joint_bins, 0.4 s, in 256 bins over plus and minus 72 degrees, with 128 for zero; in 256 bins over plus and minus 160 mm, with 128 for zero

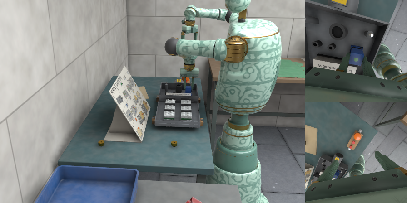R joints 125 71 -111 105 -118 116 -156, 419 -398 309, 1 0 -100, -50 -87 -1, 110. L joints 94 -3 -111 97 110 -81 50, 332 -72 102, 0 0 -100, -97 -26 1, 35. Torso joints 400. Base. Camera -99 1760 792, 32 -87 -39, -94 -34 0

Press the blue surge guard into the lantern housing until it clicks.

128 128 128 128 128 128 128 255 129 129 126 135 117 132 135 0 128 128 128 128
